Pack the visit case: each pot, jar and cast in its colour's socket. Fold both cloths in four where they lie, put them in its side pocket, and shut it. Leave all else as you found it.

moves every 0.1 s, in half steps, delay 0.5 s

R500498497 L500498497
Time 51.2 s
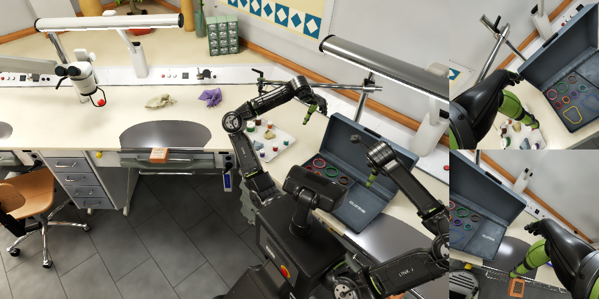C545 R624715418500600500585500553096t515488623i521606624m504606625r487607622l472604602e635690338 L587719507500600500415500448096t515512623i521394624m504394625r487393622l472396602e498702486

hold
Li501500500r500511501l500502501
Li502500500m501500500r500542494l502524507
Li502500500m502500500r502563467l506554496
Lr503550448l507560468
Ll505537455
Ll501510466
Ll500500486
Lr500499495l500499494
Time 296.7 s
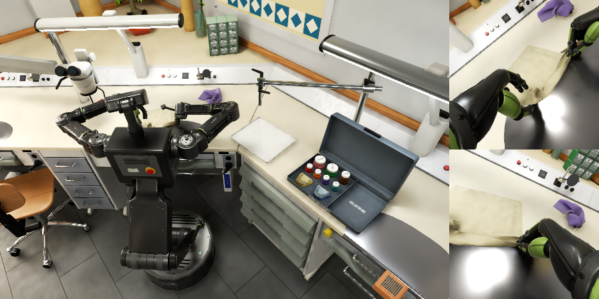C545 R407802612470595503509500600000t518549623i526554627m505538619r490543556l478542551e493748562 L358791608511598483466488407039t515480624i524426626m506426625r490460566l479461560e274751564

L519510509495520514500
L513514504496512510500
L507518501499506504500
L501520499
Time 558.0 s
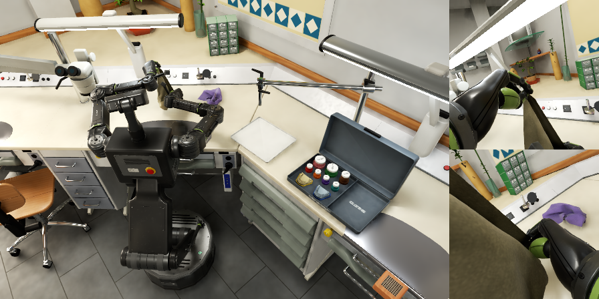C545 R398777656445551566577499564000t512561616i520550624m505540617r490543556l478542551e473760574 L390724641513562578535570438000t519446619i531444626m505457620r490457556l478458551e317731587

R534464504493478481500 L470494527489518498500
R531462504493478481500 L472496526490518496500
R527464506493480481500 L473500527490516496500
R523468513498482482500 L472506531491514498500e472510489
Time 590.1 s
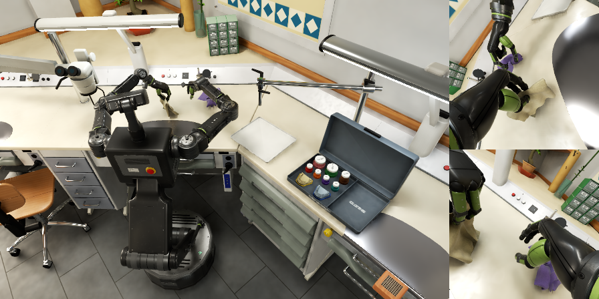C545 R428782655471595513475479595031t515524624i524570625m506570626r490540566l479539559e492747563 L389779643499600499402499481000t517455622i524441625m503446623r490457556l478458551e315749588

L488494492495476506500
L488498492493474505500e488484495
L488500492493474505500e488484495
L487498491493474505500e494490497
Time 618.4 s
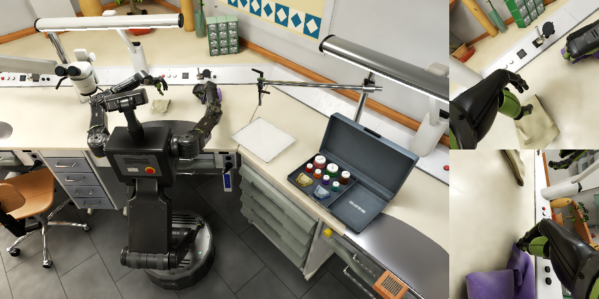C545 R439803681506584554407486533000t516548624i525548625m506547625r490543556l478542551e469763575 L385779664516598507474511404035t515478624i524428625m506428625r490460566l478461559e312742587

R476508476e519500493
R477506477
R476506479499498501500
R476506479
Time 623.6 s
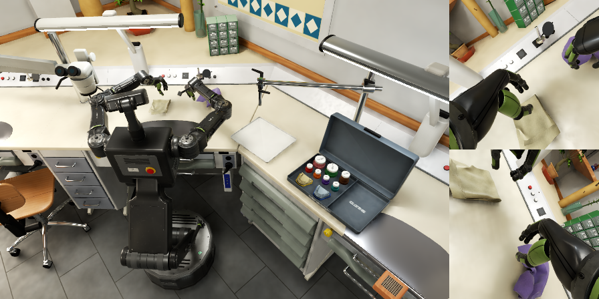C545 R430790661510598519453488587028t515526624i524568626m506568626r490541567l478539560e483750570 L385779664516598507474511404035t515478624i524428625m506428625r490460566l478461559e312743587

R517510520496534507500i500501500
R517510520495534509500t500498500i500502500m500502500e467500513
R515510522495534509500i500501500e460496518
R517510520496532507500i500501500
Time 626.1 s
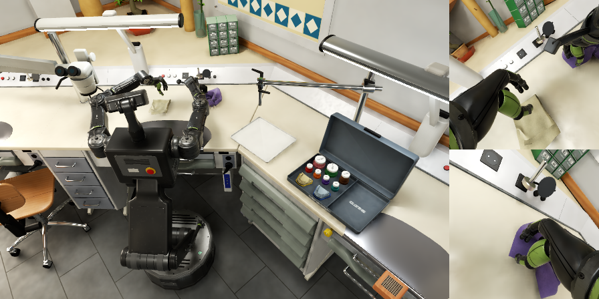C545 R440804679502600503539496592036t515521624i524572626m506573626r490541567l478539560e453754580 L385779664516598507474511404035t515478624i524428625m506428625r490460566l478461559e312743587

hold
R501506496499500501500
Rt501500500i500499500m500499500
R501506496497500500500t501505499i500497499m500497499r500500499
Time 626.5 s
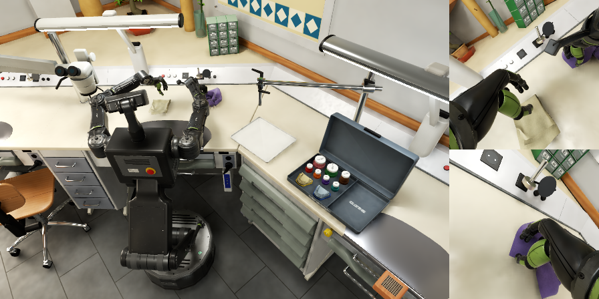C545 R439804678502600504539496592036t515522624i524572626m506573626r490541567l478539560e452754580 L385779664516598507474511404035t515478624i524428625m506428625r490460566l478461559e312743587

R500506497t501509498i500495499m500495498r500500497l501500497
Rt501511498i499494499m500494498
Rr500500497
Rt500503500i500498500m500498500r500500497l501500498
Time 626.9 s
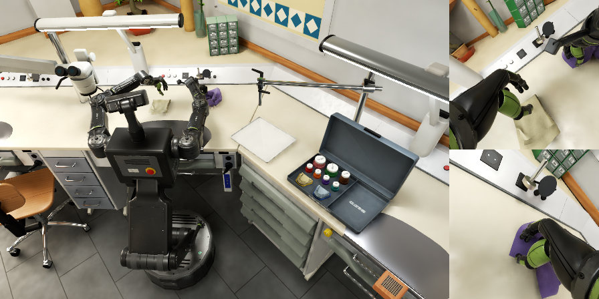C545 R440804678501600503539497592035t515522624i524572626m506572626r490541567l478539560e452754580 L385779664516598507474511404035t515478624i524428625m506428625r490460566l478461559e312743587

Rt500499501m500500501r500500497l500500498
Rt499498501r500500497l500500498
Rt499497501
Rt499496501i500501500m500501500r500501500l501500500
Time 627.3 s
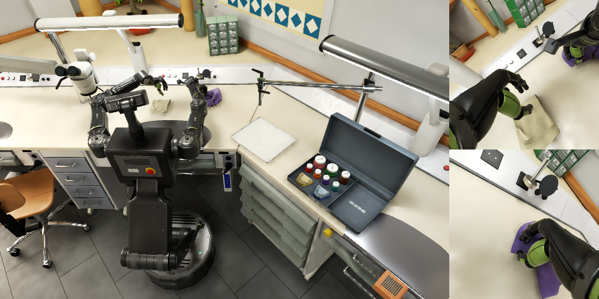C545 R439805679501600502539498592019t516532622i523566624m506566624r490540563l479539557e450754580 L385779664516598507474511404035t515478624i524428625m506428625r490460566l478461559e312743587

Rt499495502i500501501m500501501r500500503l500500503
Rt499494502i500502501m500502501r500500504
Rt500496501m500501500r500500505l500500504
Rt500502499i500498499m500497499r500500502l500500502
Rt500506499i500496499m500495499r500501498l500500499
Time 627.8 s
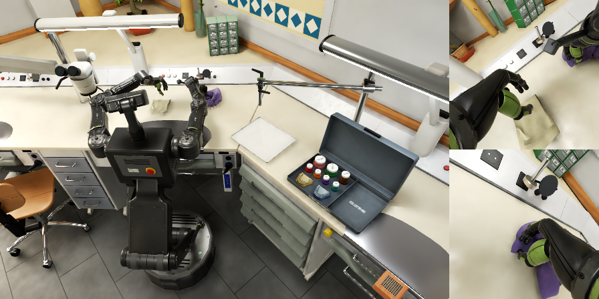C545 R439805679501600502539498592020t516532623i523566625m506566625r490540560l479539554e450754580 L385779664516598507474511404035t515478624i524428625m506428625r490460566l478461559e312743587

Rt501511497i500494498m500494498r500500497
Rt501515496i499492499m499493498r500500497l501501497
Rt502515495i499492498m499493497r500500497
Rt501508497m500495499l501501498
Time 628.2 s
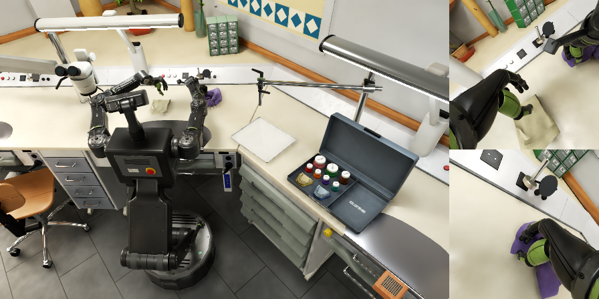C545 R439805679501600502539498592022t515530623i523567625m506567625r490540565l479539559e450754580 L385779664516598507474511404035t515478624i524428625m506428625r490460566l478461559e312743587

Rt500500501i500499500m500498500r500500497l500500498
Rt499496503i500500501m500501502l500500498
Rt499494503i500501501r499501497l500500498
Rt499494502l500501498
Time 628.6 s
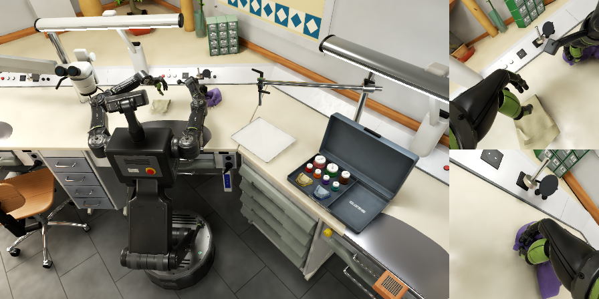C545 R439805679501600502539498592000t517545619i523559623m506559622r490541561l479540556e450754580 L385779664516598507474511404035t515478624i524428625m506428625r490460566l478461559e312743587

R503502494500500500500t499495502r499501499l500501499
Rt499495502i501501501m501501501r500500502l500500501
Ri501502501r500500503l500499503
Rt499495502r500500504
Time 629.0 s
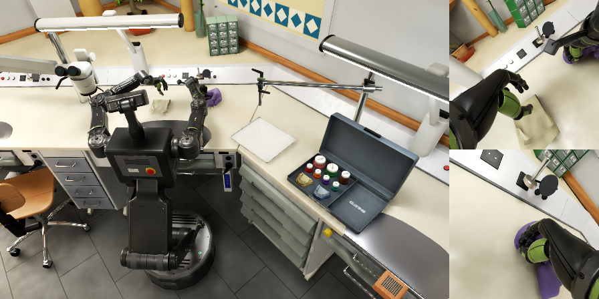C545 R439805679501600502539498592000t516543621i523558624m506558624r490541558l479540553e450754580 L385779664516598507474511404035t515478624i524428625m506428625r490460566l478461559e312743587

Rl501499503
Rr500499503
R500502494t500495501m500501500r500500502
Rt500492501i500503500m500503500r500500502l500500502
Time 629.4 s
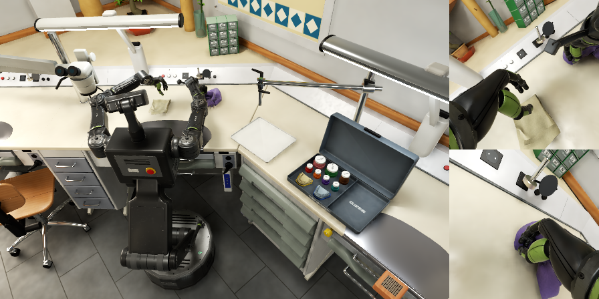C545 R440805679501600502539497592003t516541623i523559624m506559625r490541559l478541554e451754580 L385779664516598507474511404035t515478624i524428625m506428625r490460566l478461559e312743587

R501500496t500488502i500506501m500507501r500500502
Rt500488502i500506501r500500502l500500502
R500498494t499487501i500506500m500506500
Rt499489501i500503500r500499501
R500498494t500489500i500503500m500504500r500499501l501500501
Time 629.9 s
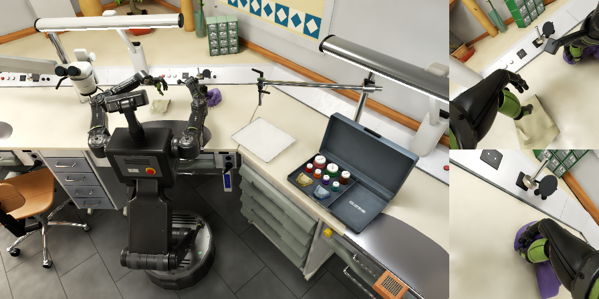C545 R439805679501600502539498592006t515539623i524560625m507560625r490541563l479540557e451754580 L385779664516598507474511404035t515478624i524428625m506428625r490460566l478461559e312743587

R501496496t500491500i500502500
R501494496t500491500i500503500m500503500
R501492496
R501490496t500499500i500503500m500503500
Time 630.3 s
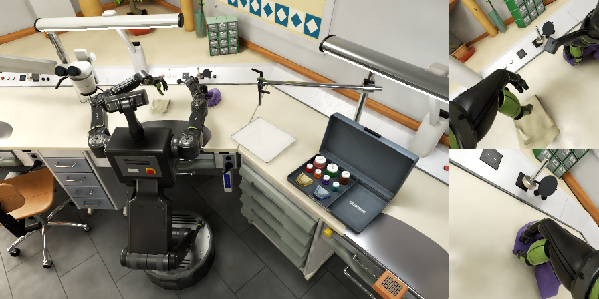C545 R440804679501600502539498592025t515528624i524567625m507567625r490541565l478539559e451754580 L385779664516598507474511404035t515478624i524428625m506428625r490460566l478461559e312743587

R501490496t500503500
R500490494t500502500i500504500m500503500
R500492494
R501494496
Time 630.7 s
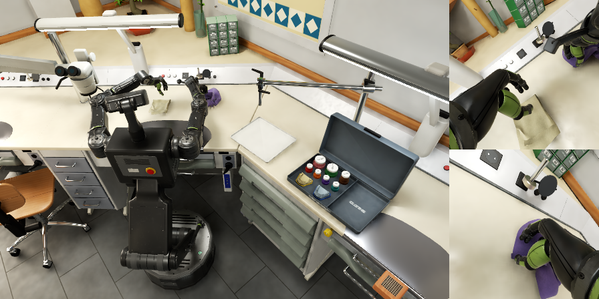C545 R439804679501600502539498592039t515517624i524570625m507571625r490540566l479539560e451754580 L385779664516598507474511404035t515478624i524428625m506428625r490460566l478461559e312743587

hold
hold
hold
hold
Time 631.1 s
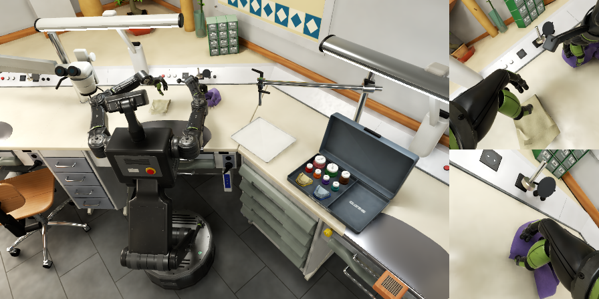C545 R439803678501600502539498592041t515518624i524574625m507574625r490540566l479539560e451753580 L385779664516598507474511404035t515478624i524428625m506428625r490460566l478461559e312743587

hold
R500498494
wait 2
R503500497
R503502500
R503502503
R501502501
R501504499
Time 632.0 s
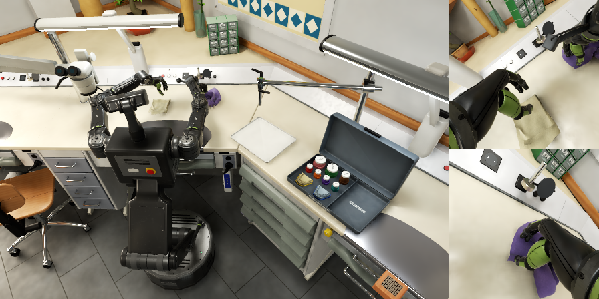C545 R439802678501600502539498592042t515518624i524575625m507575625r490540566l479539560e451753580 L385779664516598507474511404035t515478624i524428625m506428625r490460566l478461559e312743587

R501504496
R500506494
R501506493
hold
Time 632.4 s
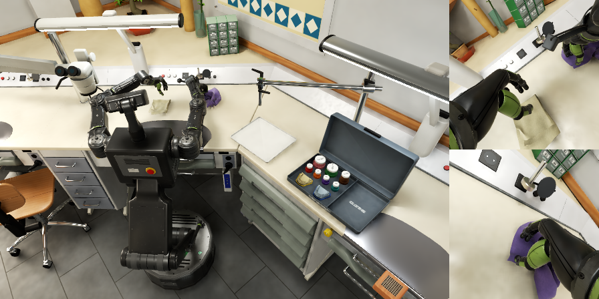C545 R440803680501600502539498592042t515518624i524575625m507575625r490540566l479539560e447753580 L385779664516598507474511404035t515478624i524428625m506428625r490460566l478461559e312743587

R503504494t501500500
hold
hold
hold
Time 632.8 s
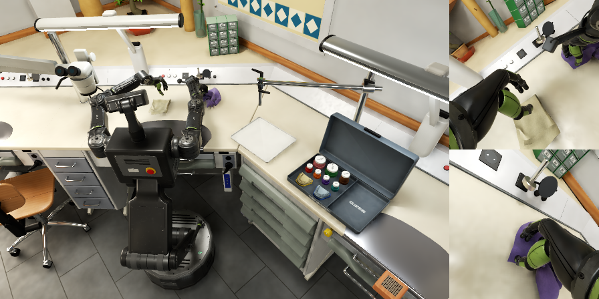C545 R440804680501600502539498592042t514518624i524575625m507575625r490540566l479539560e446754581 L385779664516598507474511404035t515478624i524428625m506428625r490460566l478461559e312743587

Rt500506500i500497500m499497500r500500499l500500499
Rt501512498i500494499m499494498r500500497l500500497
Rt501516497i499492499m500492498
Ri499494499r500500497l501500497
Rt500503500i500497500m500497500r500500497
Rt500498502m500499501l501501498
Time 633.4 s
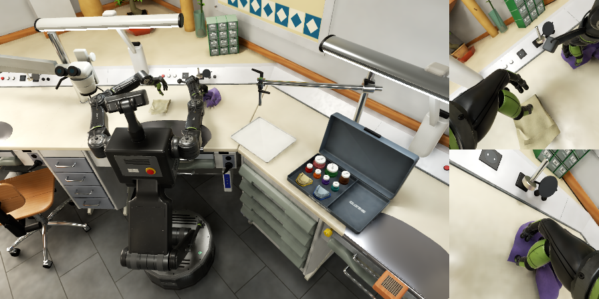C545 R440804680501600502539498592042t515518624i524575625m507575625r490540566l479539560e446754581 L385779664516598507474511404035t515478624i524428625m506428625r490460566l478461559e312743587

Rt500495502m500500501r500500497l500500498
Rr500501498l500501498
Rt499496501r500501499l500500499
Rt499494502i500502501m500502501r500500502l500500502
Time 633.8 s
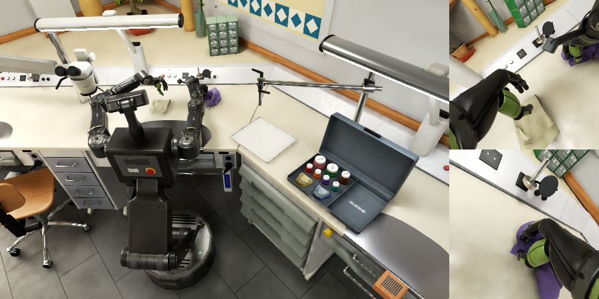C545 R440805680501600502539498592019t516534621i523567624m506567623r490540562l479539556e446754581 L385779664516598507474511404035t515478624i524428625m506428625r490460566l478461559e312743587

Rt499491502i500504501m500504501r500500504l500500502
Ri500504500m500505500r500499504l500499505
Rt500491501i500503500m500503500r500500502
Rt500492501r500500502
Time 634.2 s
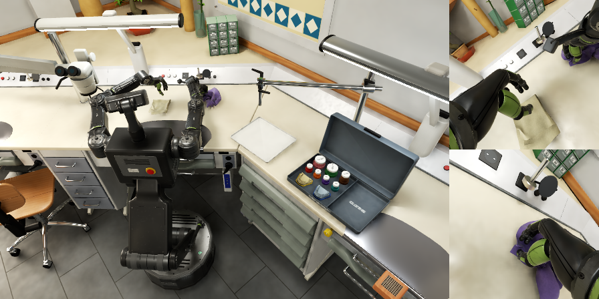C545 R440805680501600502539498592020t516531623i523567625m506567624r490540559l479540554e446754581 L385779664516598507474511404035t515478624i524428625m506428625r490460566l478461559e312743587

Rt500492500r500500502l500500501
hold
Ri500499500m500499500
Rt500503500i500498500
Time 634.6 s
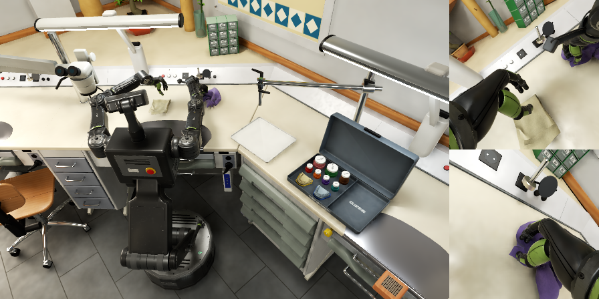C545 R440804680501600502539498592030t515526624i523571625m506571625r490540564l479539558e446754581 L385779664516598507474511404035t515478624i524428625m506428625r490460566l478461559e312743587

Rt501511499i500495499m500496499r500501498l501500499
Rt502518497i499492499m500493498r500500497l501500497
Rt502522494i499490498m500490497
Rt499493502i501503501m500502501r500500502l500500502
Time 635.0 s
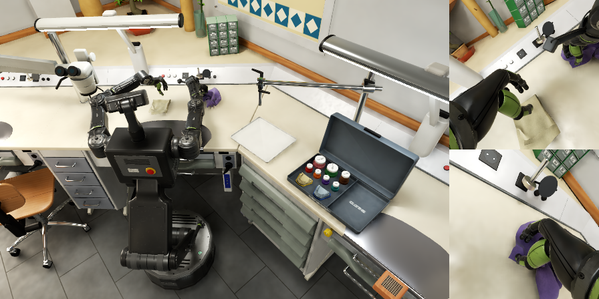C545 R440805680501600502539498592036t515521624i523572625m506571625r490540565l478539559e446754581 L385779664516598507474511404035t515478624i524428625m506428625r490460566l478461559e312743587

Ri501507501r500500502l500500502
Ri501510502
Rt500491502r499500501l500500501
R501498496t500493501i500501500
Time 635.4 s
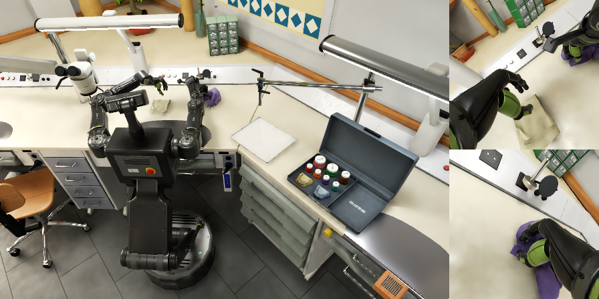C545 R440805680501600502539498592011t516538621i523563624m506564623r491540563l479539557e446754581 L385779664516598507474511404035t515478624i524428625m506428625r490460566l478461559e312743587

Rt500493501i500498500
Rt500494500
hold
hold
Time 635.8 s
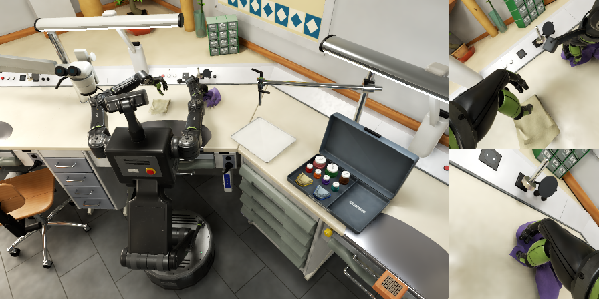C545 R440804680501600502539498592028t515528624i524571626m506569625r490540565l479539559e446754581 L385779664516598507474511404035t515478624i524428625m506428625r490460566l478461559e312743587

Rt500499500
hold
R500500494t500500501
R500504494503500500500t500499501i500499500
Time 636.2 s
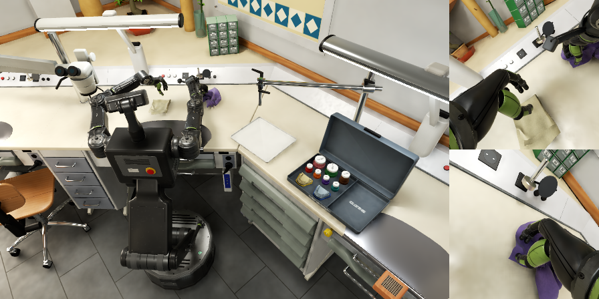C545 R440804680501600502539498592033t515522624i524570626m506569625r490540566l479539560e445754581 L385779664516598507474511404035t515478624i524428625m506428625r490460566l478461559e312743587

Rt500504499i500496499m500498499
R500506494t502512497i499492498m500494498r500501498l500500498
Rt502520495i499490497m500491497r500500497l501500497
Rt502523493i499489497m499490497
Rt502517495i499491498m499492498r500500497l501501497
Rt501511496i499493498m500493498r500500497
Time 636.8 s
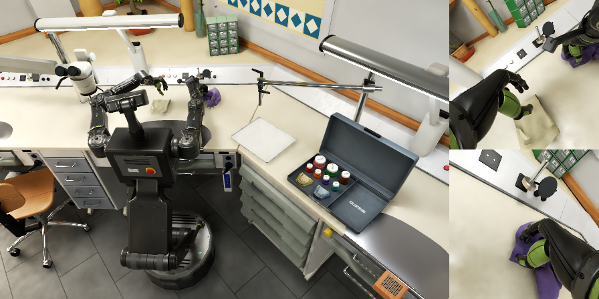C545 R440804680501600503539497592031t514522625i524568625m506569625r490540566l479539560e447754580 L385779664516598507474511404035t515478624i524428625m506428625r490460566l478461559e312743587

Rt501507498i499494499m500495499l500500498
Rt500503500i500496500m500497500r500501497l500500498
Rt500502500l500500498
Rt500499501i500497500m500498501r500501497l500501498
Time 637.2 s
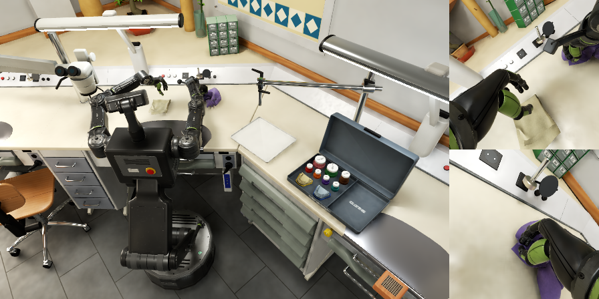C545 R440805680501600503539497592000t516543619i523557623m506558622r490540562l479540556e447754580 L385779664516598506474511404035t515478624i524428625m506428625r490460566l478461559e312743587

Rt499498502i500498500m500499501l500501498
Rt499496502i500499500m500500501r500501498
Rt500498501r500502499
Rt500497501r500501501l501500501
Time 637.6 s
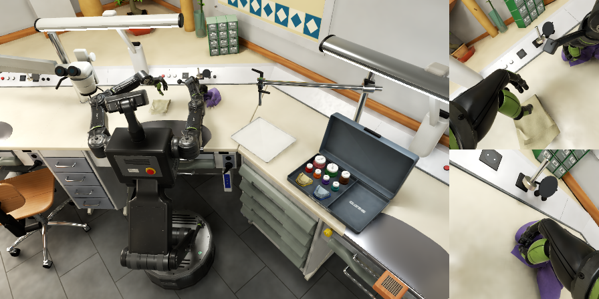C545 R440805680501600503539497592000t516542621i523556624m506557623r490541559l478540554e447754580 L385779664516598507474511404035t515478624i524428625m506428625r490460566l478461559e312743587

Rt500502500i500498500m500498500
Rt500503499i500497499m500497499l501500500
R501502493501500499500t501510496i499494498m500494497
Rt501513495i499492497m500493497r500501499l500500499
Rt502520491i498488496m499490495
Rt503523489i497487495m499489495r500501499l500501499
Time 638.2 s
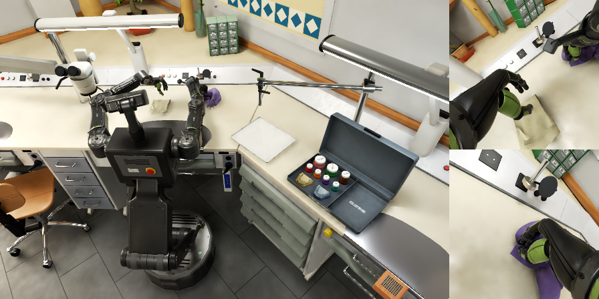C545 R440805680501600503539497592001t516540622i523555624m506556624r490542558l479541553e447754580 L385779664516598507474511404035t515478624i524428625m506428625r490460566l478461559e312743587

Rt503527487i496485494m499488494
Rt504528485i496485493m500487493r500500499
Rt504529485i497484493m500487493
Ri499483492m499487493
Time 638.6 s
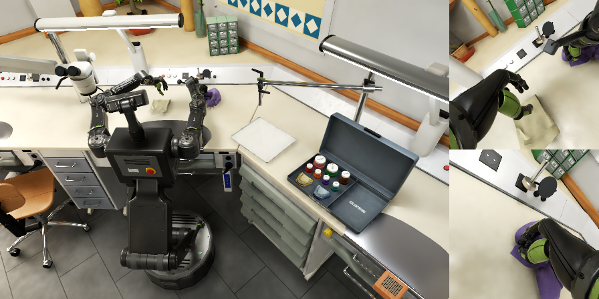C545 R440805680502600504539496592000t516540622i524554624m506554623r490543557l478541552e448755580 L385779664516598507474511404035t515478624i524428625m506428625r490460566l478461559e312743587

hold
Ri500483492
Rt504529485
Ri498483492
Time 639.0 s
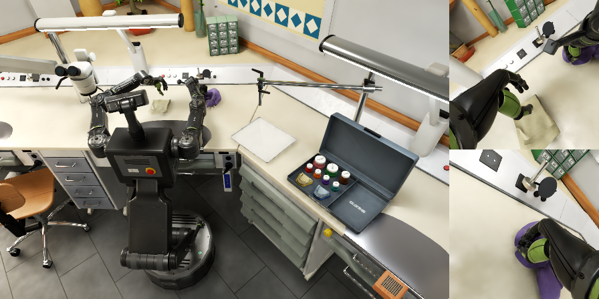C545 R440805680502600504539496592000t515542622i519554625m507552623r490543556l478542551e448754580 L385779664516598507474511404035t515478624i524428625m506428625r490460566l478461559e312743587

Rm496487493
Rm496486493
Rt503529485i493488495
hold
Ri493487494m497486493
Rt504529484i495485493m498485492
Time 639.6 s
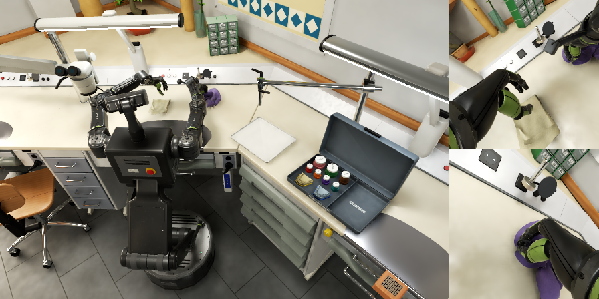C545 R440805680502600504539496592000t516543622i527549624m509552623r490543556l478542551e448754580 L385779664516598507474511404035t515478624i524428625m506428625r490460566l478461559e312743587

hold
hold
hold
Ri496484492
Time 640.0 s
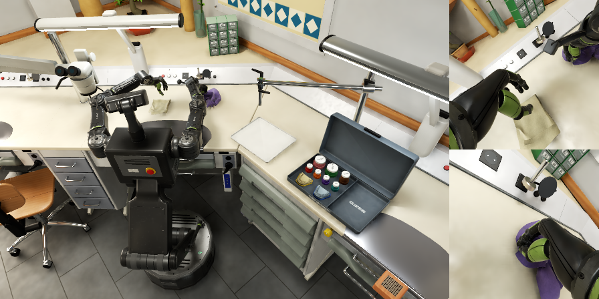C545 R440805680502600504539496592000t516543622i525550624m507552624r490543556l478542551e448754580 L385779664516598507474511404035t515478624i524428625m506428625r490460566l478461559e312743587

hold
R503502494
R503498494t505530484
R501494493501500501500
R500488492503498500500
R501482490
R501478490503498500500
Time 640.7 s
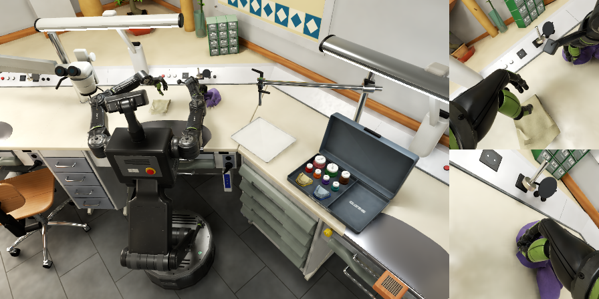C545 R440805680502600504539496592000t514543622i523550625m505551623r490543556l478542551e448754580 L385779664516598507474511404035t515478624i524428625m506428625r490460566l478461559e312743587

R498478490
R498478490
R497478492501498499500
R500480492501496499500
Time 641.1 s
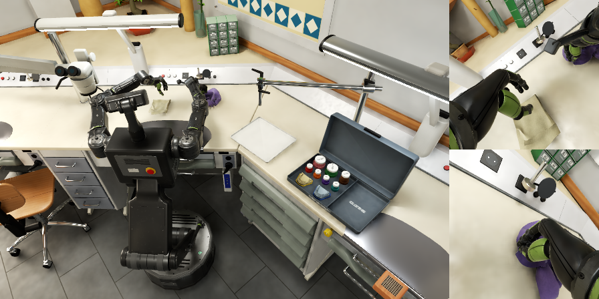C545 R440803679502600505538495592000t514543623i523550625m505551624r490543556l478542551e453754580 L385779664516598507474511404035t515478624i524428625m506428625r490460566l478461559e312743587

R500484492
R498488493501498501500
R500490494
hold
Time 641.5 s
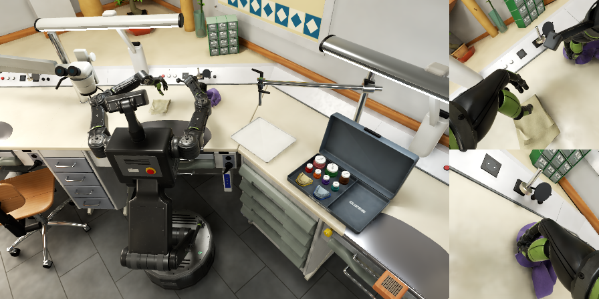C545 R439799678503600506537493593000t514543623i523550625m505551624r490543556l478542551e456752579 L385779664516598507474511404035t515478624i524428625m506428625r490460566l478461559e312743587

R500496497
hold
hold
hold
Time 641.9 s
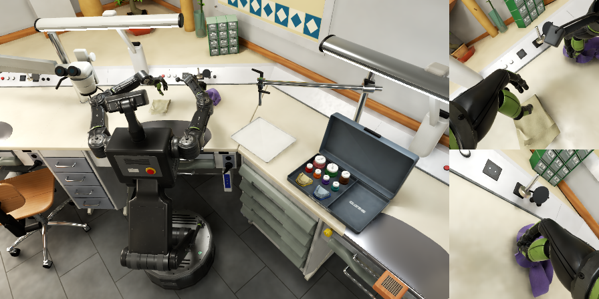C545 R439797677502600507536493593000t514543623i523550625m505551624r490543556l478542551e459751579 L385779664516598507474511404035t515478624i524428625m506428625r490460566l478461559e312743587

R498490493503500500500 L498496496500500497500
R497482489504498501500 L497496492498502493500
R495472485507494501500 L492496488495502490500
R495464482508492500500 L488494487495502488500
R493460481510492501500 L488494487495504488500
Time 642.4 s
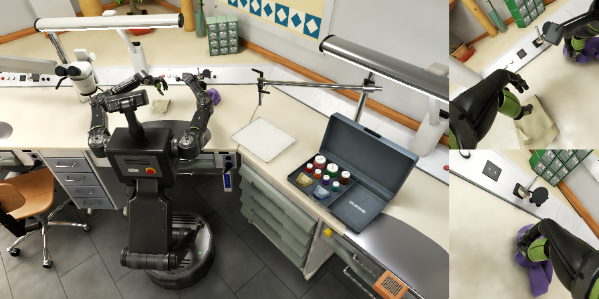C545 R439797677502600507536493593000t514544623i523550625m505551624r490543556l478542551e459751579 L385779664516598507474511404035t515478624i524428625m506428625r490460566l478461559e312743587

R492462479509492502500 L488496487496504486500
R492462479509492502500e530480487 L491496486495504485500
R493462481509494502500e528480487 L488496487494504486500
R493462481510494501500e523486489 L489494485494504486500
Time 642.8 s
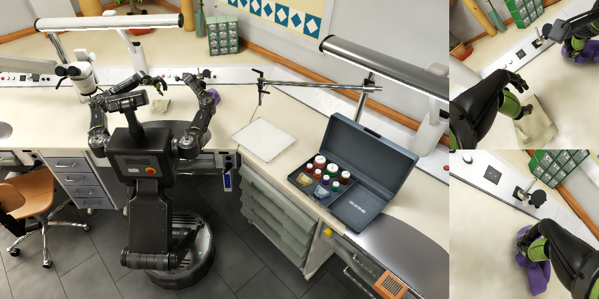C545 R438793676502599511533489594000t514543623i523550625m505551624r490543556l478542551e465749577 L384779662521598504474510404035t515478624i524428625m506428625r490460566l478461559e308745586

R493460481510492501500e523492489 L491492486495504485500t500499500i500501500e478506494
R492464479507492501500 L488498487495504485500m500501500e480512493
R492458482509492502500 L488492487496502486500
R493464481510492501500 L489498485495502488500
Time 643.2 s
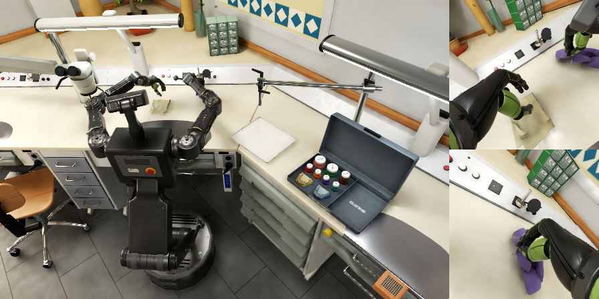C545 R437785672500598518528483595000t514543623i523550625m505551624r490543556l478542551e473746574 L382778660532595500472509404035t515478624i524428625m506428625r490460566l478461559e303748585

R493462481510492501500 L491494486494504486500
R493460481509492502500 L489496485494504486500t500501500
R492462479509492502500m500485492 L489494485495504485500t500499500
R492462479510494504500 L488496487495504485500t500500501
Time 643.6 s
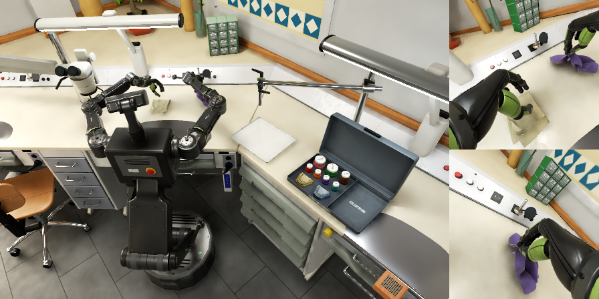C545 R435777669498597524523477595000t514544623i523550625m505551624r490543556l478542551e478743572 L380777657542591495471508405034t515477624i524429625m506428625r490460566l478461559e298750582

R490460478510494504500 L491494486496504486500
R489460477509494502500 L495494485495502488500
R487460475510494504500 L500494482494502486500
R489460477509494505500e512486489 L505496480492502488500t500500499
